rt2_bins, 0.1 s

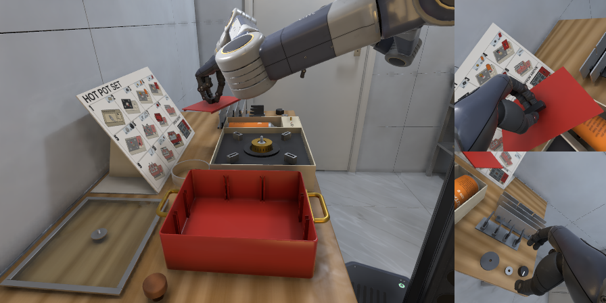R 440 -375 191, 0 0 -100, 97 26 0, 69, tips 15 5 124, 24 88 126, 6 88 125, -10 40 65, -21 39 59. L 597 -12 178, -1 2 -100, -100 6 1, 8, tips 15 -36 123, 24 -59 125, 6 -59 125, -10 -43 56, -22 -42 51. Base. Camera 161 735 399, 42 -80 -43, -89 -45 -5

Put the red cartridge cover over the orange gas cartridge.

0 128 128 128 128 128 128 73 128 128 128 128 128 128 128 128 128 128 128 128 128 128 128 124 125 128 129 129 115 255 128 128 128 128 128 128 128 128 128 128 128 128 128 128 128 128 128 128
